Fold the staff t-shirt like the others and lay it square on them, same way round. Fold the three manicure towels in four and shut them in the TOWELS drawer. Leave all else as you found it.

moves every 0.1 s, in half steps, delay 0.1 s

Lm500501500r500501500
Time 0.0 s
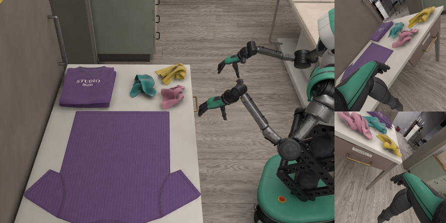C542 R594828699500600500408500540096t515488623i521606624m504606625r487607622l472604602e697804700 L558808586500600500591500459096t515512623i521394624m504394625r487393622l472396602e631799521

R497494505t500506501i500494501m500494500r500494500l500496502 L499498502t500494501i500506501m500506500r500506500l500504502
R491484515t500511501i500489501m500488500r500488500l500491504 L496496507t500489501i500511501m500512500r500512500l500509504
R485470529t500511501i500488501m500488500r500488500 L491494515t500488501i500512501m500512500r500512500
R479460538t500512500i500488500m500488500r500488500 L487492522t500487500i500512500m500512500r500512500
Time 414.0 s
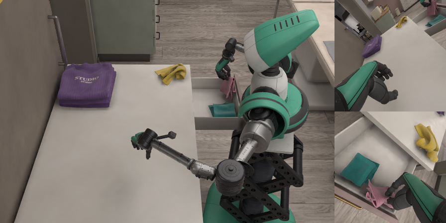C542 R589831692548588500412548501002t506533624i521547625m509554626r487548622l473548609e660788655 L479798517500600503525503403041t515481624i521425625m504425625r487425622l473423609e552749444

R500540498500500494500
R490538501500500494500
R484536500500500494500
R477534500
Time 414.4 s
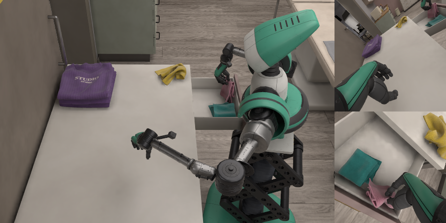C542 R588839692552585499415552501002t506533624i521547625m509554626r487547621l473548609e659788656 L479798517500600503525503403041t515481624i521425625m504425625r487425622l473423609e552749444

R475532498
R473530499
R469528500
R469526500
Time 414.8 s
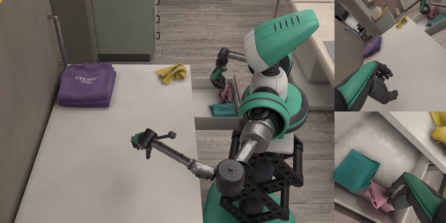C542 R583846691553585499415553501002t506533624i521547625m509554626r487547621l473548609e654789658 L479798517500600503525503403041t515481624i521425625m504425625r487425622l473423609e552749444

R467526500500500502500
R467524500499500504500
R467522498500498506500
R467522498500498506500
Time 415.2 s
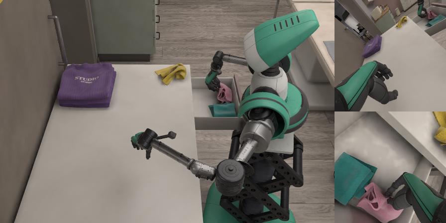C542 R576852692552586499414552501002t506533624i521547625m509554626r487547621l473548609e648791660 L479798517500600503525503403041t515481624i521425625m504425625r487425622l473423609e552749444

R467522498501500506500
R465518499502500508500
R465516501501500510500
R471512501500500508500
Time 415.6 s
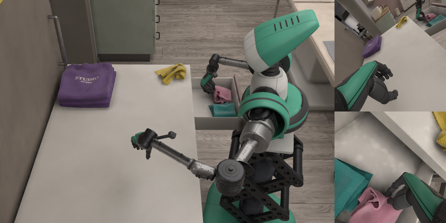C542 R568856692548588500412548501002t506533624i521547625m509554626r487547621l473548609e643794660 L479798517500600503525503403041t515481624i521425625m504425625r487425622l473423609e552749444

R479508499500500506500
R489504499
R498500499500500502500
hold
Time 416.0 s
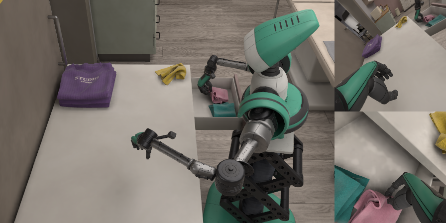C542 R564858692544590499410544501002t506533624i521548625m510554627r487547621l473548609e641795660 L479798517500600503525503403041t515481624i521425625m504425625r487425622l473423609e552749444

hold
R496498501499500504500
R492498500500500508500
R487496499502500514500
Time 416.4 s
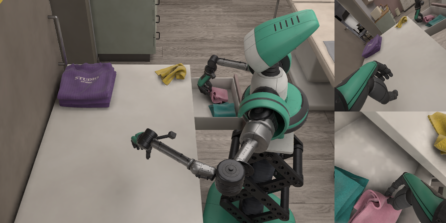C542 R564858692542591499409542500002t506533624i521548625m510554627r487547621l473548609e641795660 L479798517500600503525503403041t515481624i521425625m504425625r487425622l473423609e552749444

R485496498501502518500
R485498498501504518500
R485500500501504518500
R487500499501506518500
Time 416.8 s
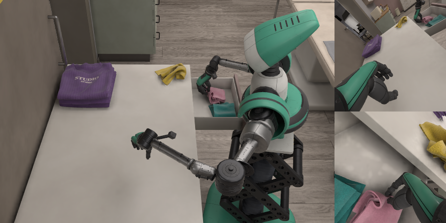C542 R560857691530595499405531502002t506534624i521548625m510554627r487547621l473548609e643797657 L479798517500600503525503403041t515481624i521425625m504425625r487425622l473423609e552749444

R488502501501508518500
R492504500502508516500
R494504500501506512500
hold
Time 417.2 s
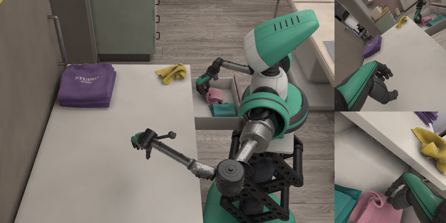C542 R557858691518598499402519507002t506535624i521548625m510555627r487547621l473548609e645799653 L479798517500600503525503403041t515481624i521425625m504425625r487425622l473423609e552749444

hold
hold
hold
R502500501501500504500t513540480i498481490m495486492r502497498l499502500
R503498503502500510500t511523491i499495497m495496495r500506500l499506501
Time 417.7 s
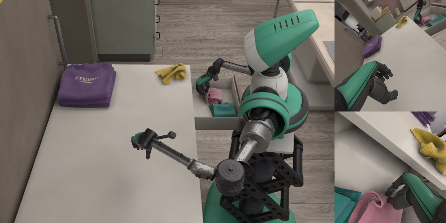C542 R557858691517599499402517508002t506535624i521548625m510555628r487547621l473549609e646799652 L479798517500600503525503403041t515481624i521425625m504425625r487425622l473423609e552749444

R501498506502500514500t509499499i500514500m497508498r500518501l498517501
R502498508501500518500t510487501i500520500m498515499r500520500l500523500
R502500508501500520500t511485501i500520499m498512498r501517499l501517499
R504500507503500520500t505487501i500513499r501508499l502508499e512508474
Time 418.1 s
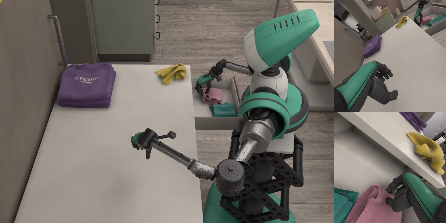C542 R557858693505600500400505508021t513529624i521564625m505567626r487566622l471568610e648800649 L479798517500600503525503403041t515481624i521425625m504425625r487425622l473423609e552749444

R501498504503500520500t501496500i500504500m499502499r500503500l501502500e510510473
R500498502501500520500t499500500i500499500
R499498502501500520500i500498501m500499501
R498496500503500520500
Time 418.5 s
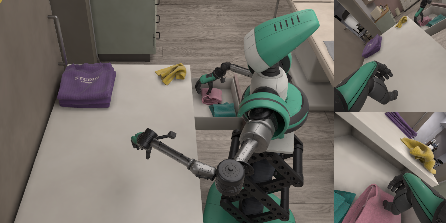C542 R556858694490600501401490508034t516522624i521571625m504571625r487571621l472573610e651802644 L479798517500600503525503403041t515481624i521425625m504425625r487425622l473423609e552749444

R498496500503500518500
R498496499501500518500i500499500
R498496499500500516500
R498498499501500512500
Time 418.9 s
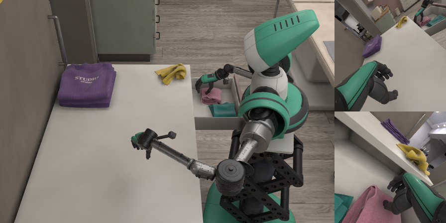C542 R555857694476597502403476507033t515523624i521571626m504570626r487571622l473573610e653803640 L479798517500600503525503403041t515481624i521425625m504425625r487425622l473423609e552749444

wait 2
R500498500
hold
Rt500498501i500502500m500502500r500502500l500502500
R506488499500500498500t500494501i500507500m500506500r500506500l500507500
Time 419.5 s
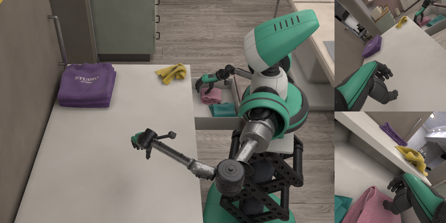C542 R555856694473596503404473507032t515523624i521570625m504570626r487571622l473573610e653803638 L479798517500600503525503403041t515481624i521425625m504425625r487425622l473423609e552749444

R512470499499498494500t500494500i500506500
R515448502499496488500
R511430503498494486500
R503420503499492488500
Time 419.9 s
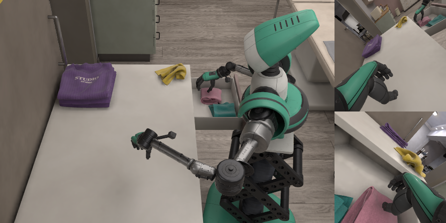C542 R557850693477597502403477506044t515517624i521576626m504576626r487577622l472579610e655801640 L479798517500600503525503403041t515481624i521425625m504425625r487425622l473423609e552749444

R499416504499490490500
R499416504499490490500
R497418503499490490500
R490420502498488492500
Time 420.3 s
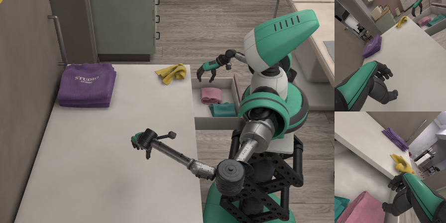C542 R558833694485599500401485499045t515516624i521576626m504576626r487577622l472579610e657795648 L479798517500600503525503403041t515481624i521425625m504425625r487425622l473423609e552749444

R483420504499488494500
R469420508500488494500
R454420512501486496500
R441430513499486496500
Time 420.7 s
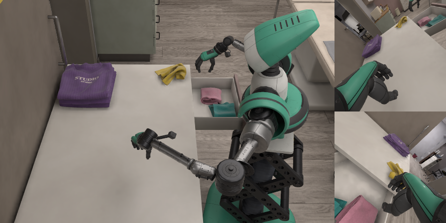C542 R554816694491600499401491491045t515516624i521576626m504576626r487577622l472579610e653789659 L479798517500600503525503403041t515481624i521425625m504425625r487425622l473423609e552749444

R436444514499486496500
R435466519500486498500
R437486520501488498500
R437498520502488500500
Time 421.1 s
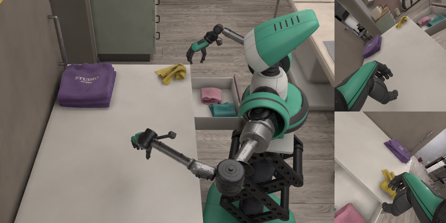C542 R542804697495600498402494480045t515516624i521576626m504576626r487577622l472579610e641780673 L479798517500600503525503403041t515481624i521425625m504425625r487425622l473423609e552749444

R433500521500488502500
R429502522500488502500
R426502525500488500500
R420500527500488500500
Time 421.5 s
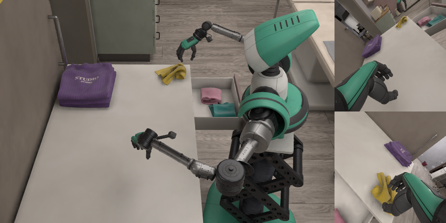C542 R528804702496600498404496472045t515516624i521576626m504576626r487577622l472579610e628771680 L479798517500600503525503403041t515481624i521425625m504425625r487425622l473423609e552749444

R414500526502488501500
R411500525502486501500
R410500527502486500500
R421500522502488500500
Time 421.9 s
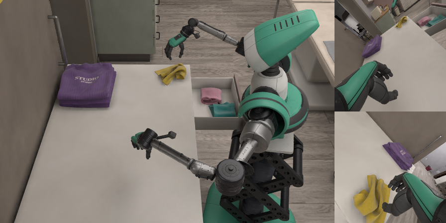C542 R512804710496600498407496464045t515516624i521576626m504576626r487577622l472579610e604772679 L479798517500600503525503403041t515481624i521425625m504425625r487425622l473423609e552749444

R440500515502492500500
R467500507502494500500
R486500502
R498502499502500501500
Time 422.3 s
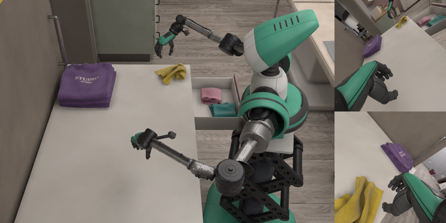C542 R499804714497600497409496459045t515516624i521576626m504576626r487577622l472579610e583763674 L479798517500600503525503403041t515481624i521425625m504425625r487425622l473423609e552749444

R500500500
R500500500
hold
R499500488499496502500
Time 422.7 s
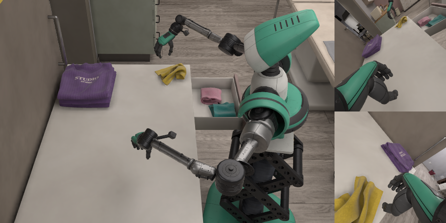C542 R499804714497600498409496459045t515516624i521576626m504576626r487577622l472579610e583763674 L479798517500600503525503403041t515481624i521425625m504425625r487425622l473423609e552749444

R498500476499494502500
R499504463497490505500
R500506451496488507500
R501508446494486510500
